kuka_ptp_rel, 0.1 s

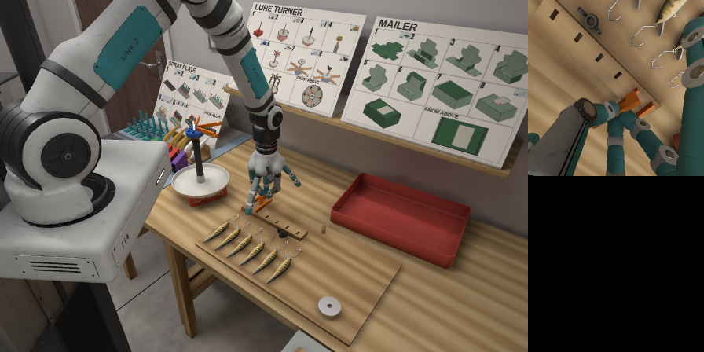R joints -53 47 105 0 27 -82, 365 412 919, 1 0 -100, -72 70 0, 2, tips 0 -8 146, 98 -32 141, 6 8 147, -6 7 148, -98 -32 141. Torso joints 835. Base. Camera 420 -452 1561, -6 83 -56, 100 7 -1

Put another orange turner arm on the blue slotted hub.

PTP_REL {A1 -1.55, A2 -3.13, A3 2.22, A4 0.19, A5 1.04, A6 10.69}
GRIP(0.0)
SET_index({index_x -2.9, index_y 0.9, index_z 1.5})
SET_little({little_x 2.6, little_y 1.0, little_z 1.6})
